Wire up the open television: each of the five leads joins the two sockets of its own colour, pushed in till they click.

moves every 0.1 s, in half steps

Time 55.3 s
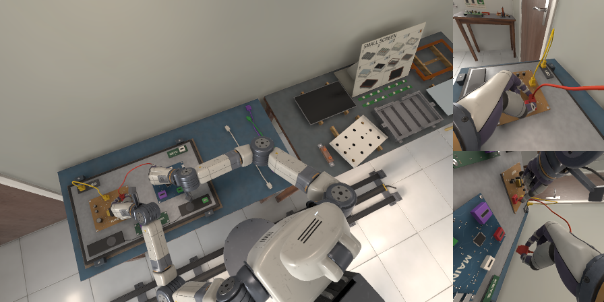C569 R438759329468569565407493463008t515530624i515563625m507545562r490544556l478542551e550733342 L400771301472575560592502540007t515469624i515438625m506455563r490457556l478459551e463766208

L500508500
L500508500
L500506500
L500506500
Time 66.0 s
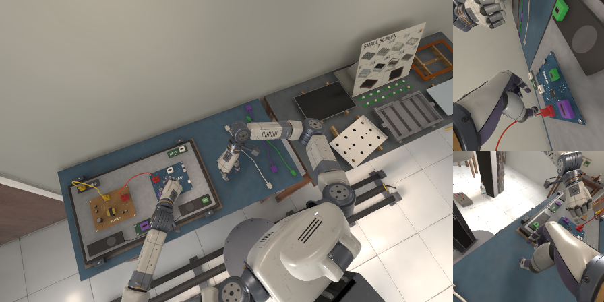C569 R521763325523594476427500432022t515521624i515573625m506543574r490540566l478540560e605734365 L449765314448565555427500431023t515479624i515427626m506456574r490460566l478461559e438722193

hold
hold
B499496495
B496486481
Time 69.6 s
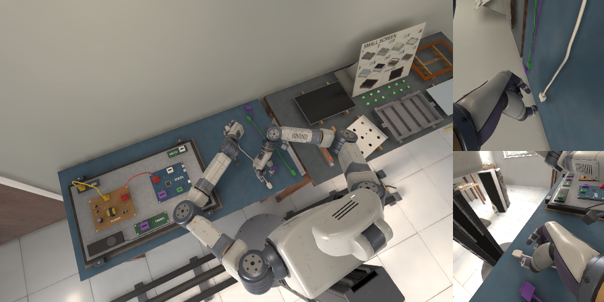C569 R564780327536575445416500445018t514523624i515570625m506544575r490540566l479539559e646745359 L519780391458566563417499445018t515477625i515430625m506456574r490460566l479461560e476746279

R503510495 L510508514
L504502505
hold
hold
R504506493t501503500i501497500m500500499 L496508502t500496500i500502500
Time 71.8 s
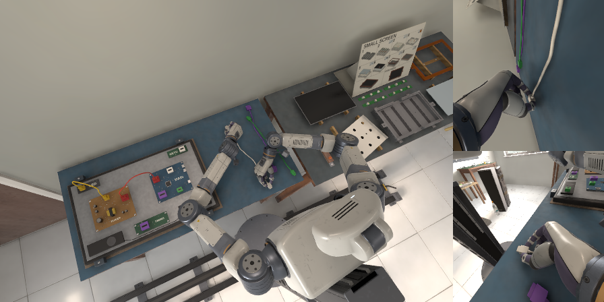C569 R567789322536575444416500445006t516532624i516562625m507544567r490540559l479540553e649749355 L519790394458566563417500444004t516466624i515438625m506456570r490460562l479461556e480749280

Rm500500497r500501498l500501498 Lm500500497r500500497l500500498
Lm500500497r500500497l500500498
hold
R500496500m500501498r499501499l500501499 L501494498i503519493m500500497r500499498l500499498
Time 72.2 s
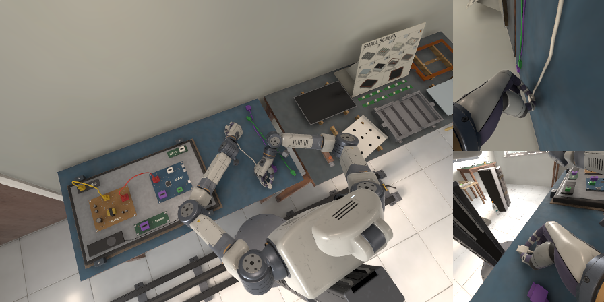C569 R567789322536575445416500445006t516532624i516562625m507544564r491541557l478541551e649749355 L519790394458566563417500444004t516466624i515438625m506456566r490460559l479461553e480749280

R499488502e500490507 L501486498
R499472502 L502472497501500498500
R499456502t500508498i501492498r500501499 L503458495501498498500m500499498r499499499l500499499
R499440502 L499444490500494493500e482480498
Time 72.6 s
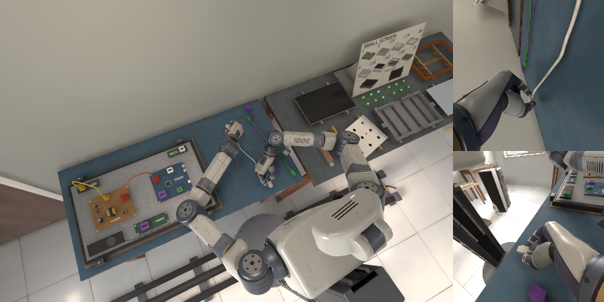C569 R567783322536575445416500445006t515532624i515562625m507545562r490542556l478542551e649747357 L519783393458566562417501444004t516466624i515438625m506455563r490459557l478459552e479748280

R497428505 L491436484500488486500
R498422503502500501500 L477436477502478475500r500499499l500499499
R498418503506500502500 L460442466503468463500
R495420504512500503500 L447450457503460456500
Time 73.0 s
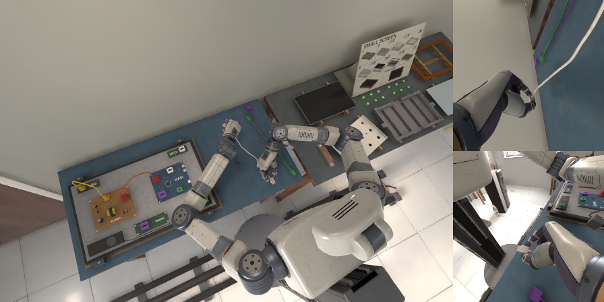C569 R566767323535577447416501445006t515532624i515562625m507545562r490542556l478542551e649741360 L514771388462573557430517431004t516466624i515438625m506455563r490458556l478458551e475747275

R493426507519502508500 L436456452502454453500
R484442516527502511500t501510497i502490497r500501500 L431460449502450453500
R474458528533504515500t500508498i501492498e487460520 L428460449502448453500
R460476541537504517500e481464518 L428460446501446455500
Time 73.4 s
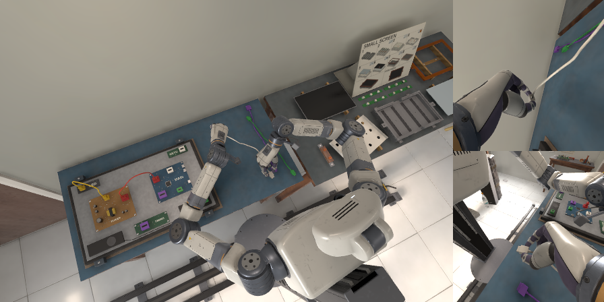C569 R562757328527589462415504447006t515532624i515562625m507545562r490543556l478542551e647734364 L501763377470583546466536413004t516466624i515438625m506455563r490458556l478458551e472753264

R449494550537504517500 L426462448501446460500
R443504556537504517500 L429462448500444461500
R441508559538506518500 L430462450498442463500
R441510562538506518500t501510498i502490497 L430462450495440465500
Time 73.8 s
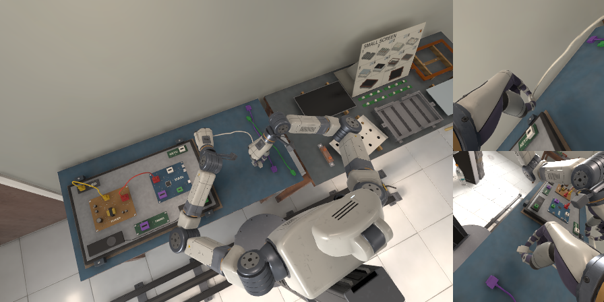C569 R550758340515598486413507452006t515532624i515562625m507545562r490543556l478542551e642730366 L486756366478591536511539408004t516466624i515438625m506455563r490458556l478458551e472757257

R443510560537504520500t501512497i502488496 L431462449493440467500
R438512560537504520500t502514496i503486495 L434464448495440468500e496494507
R433510554537506520500t502516494i503484494 L439470447497440472500
R427506547535506519500t502518494i502482494 L452478446501444477500
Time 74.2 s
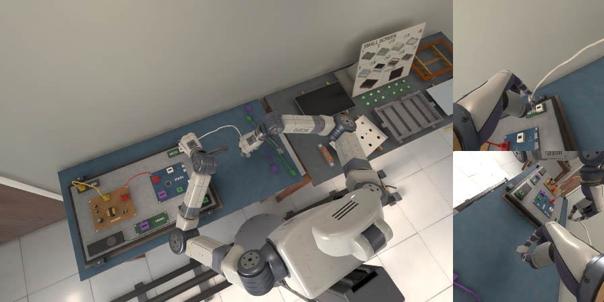C569 R537760352502599510410506457005t515533624i517561625m507545562r490543556l478542551e636729367 L474749355485595526554530422004t516466624i515438625m506455563r490458556l478458551e472756257

R422504537531504518500t502519493i502482493 L466490446507448483500
R415502530528504516500t502518493 L482502444513452487500
R409502523525504517500 L492512444517454492500
R406500518525502517500e433496496 L495518446520456492500
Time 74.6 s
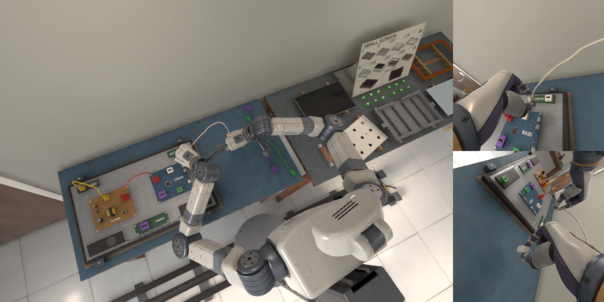C569 R520761359492596528409504460005t515533624i515561625m507545562r490543556l478542551e625730367 L470750344484594531579531447004t516466624i515438625m506455563r490458556l478458551e475761253

R401500518525502517500 L491520448522458493500
R398498518525504517500 L486522452523458491500
R398500518525504517500 L479526457523458491500
R398500518525502517500 L474530461522458488500
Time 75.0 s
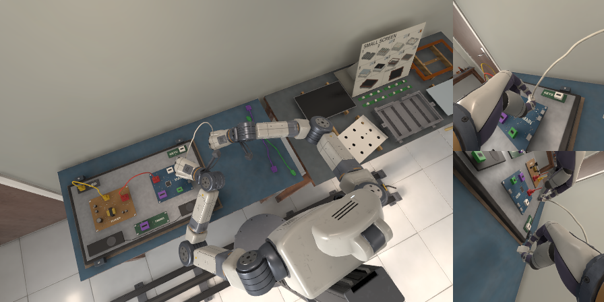C569 R499760363483588544407501462005t515533624i515561625m507545562r490543556l478542551e611729365 L467754335480589541592531477004t516466624i515438625m506455563r490458556l478458551e480768246

R398500518525502517500 L470532463523460487500e527526463
R400500520525504517500 L466530468524462485500e527522467
R401502518525504517500 L463530475526462486500e530522477
R410502516522502517500 L463528487524462485500e533522493
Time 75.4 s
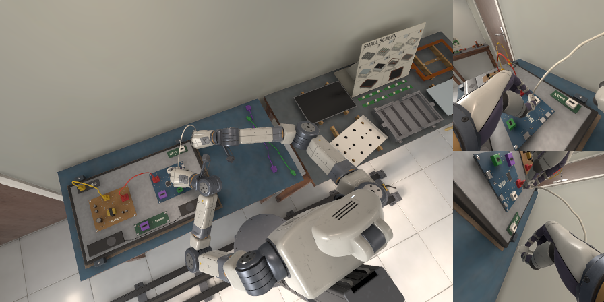C569 R479760368475577559407497464005t515533624i515561625m507545562r490543556l478542551e596730359 L460760329476583550597523508004t516466624i515438625m506455563r490458556l478458551e486773239

R421502514519500515500 L461526498526462483500e533520508
R438502514515500513500 L460526509526464483500
R456502509512502508500e467494480 L462530518523468484500
R475502505507502504500e480490491 L466530518519474486500
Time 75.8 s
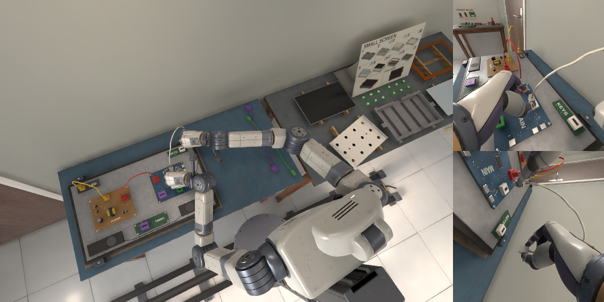C569 R467759370470569566407494464005t515533624i515561625m507545562r490543556l478542551e586730354 L452766332473577557594508533004t516466624i515438625m506455563r490458556l478458551e493776242

R489500502503500502500t502515495i502485494e492492497 L474528514514482490500
Rt502509498i502491497 L486522510509490494500
Rt501507498i501493498 L494518506504494498500
L498510503t501482494i504520493r500499500
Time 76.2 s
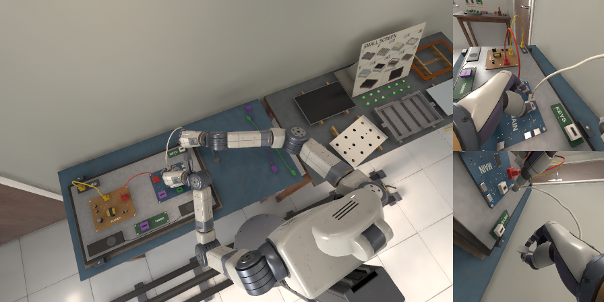C569 R467759370469568566407494464006t515532624i516562625m507545562r490543556l478542551e585728353 L449769334472575560592503540004t516466624i515438625m506455563r490458556l478458551e496777244

L500506500
hold
hold
hold
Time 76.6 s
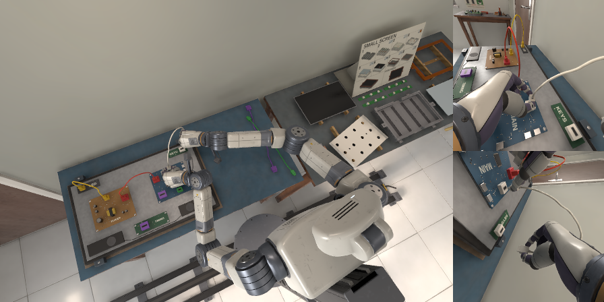C569 R467759370469568566407494464006t515532624i515562625m507545562r490543556l478542551e585729353 L449770334472575559592503540005t514466624i518438625m506455563r490457556l478458551e496778244

hold
L500502500502494494500t504481493i501519493
L497502501505488489500
L499504502504482486500
